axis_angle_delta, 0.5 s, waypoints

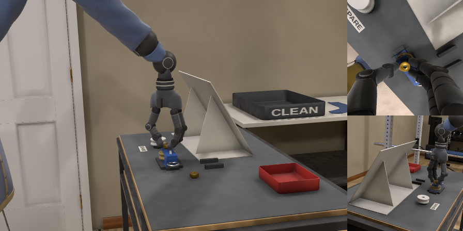R 700 116 88, -1 0 -100, 90 -45 0, 22, tips 0 -26 176, 15 18 179, -15 18 178. Camera 721 -1333 464, 0 98 -20, 100 -1 -3

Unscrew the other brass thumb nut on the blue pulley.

position: 0.0 0.1 0.0; rotation: 0.00 -0.01 -1.00 59.9; gripper: 2.7; thumb: 0.0 0.0 0.0; index: 0.0 0.7 0.0; middle: 0.0 0.5 0.0
